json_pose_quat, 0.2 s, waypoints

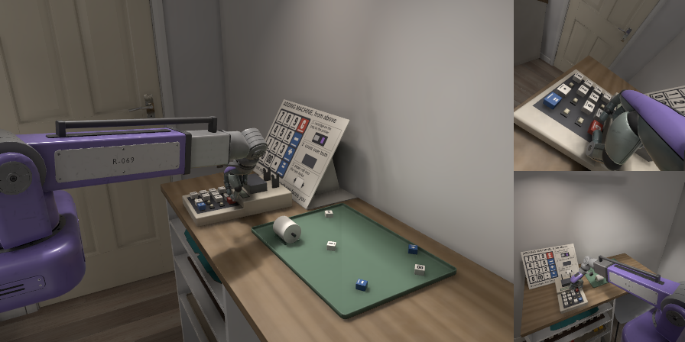R 580 257 51, -9 1 -100, 8 100 1, 2, tips 18 31 104, 18 64 105, 7 32 71, -8 28 65, -17 31 57. Base. Camera 163 -818 558, 40 85 -34, 90 -44 -4
{"arm": {"position": [0.580, 0.257, 0.051], "rotation": [0.044, -0.041, -0.998, -0.005], "gripper": 0.002, "thumb": [0.018, 0.031, 0.104], "index": [0.018, 0.064, 0.105], "middle": [0.007, 0.032, 0.071], "ring": [-0.008, 0.028, 0.065], "little": [-0.017, 0.031, 0.057]}, "base": [0.000, 0.000, 0.000]}

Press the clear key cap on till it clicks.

{"arm": {"position": [0.580, 0.246, 0.056], "rotation": [0.046, -0.038, -0.998, 0.030], "gripper": 0.013, "thumb": [0.018, 0.024, 0.106], "index": [0.017, 0.071, 0.106], "middle": [0.007, 0.034, 0.082], "ring": [-0.008, 0.029, 0.070], "little": [-0.017, 0.031, 0.063]}, "base": [0.000, -0.001, 0.000]}
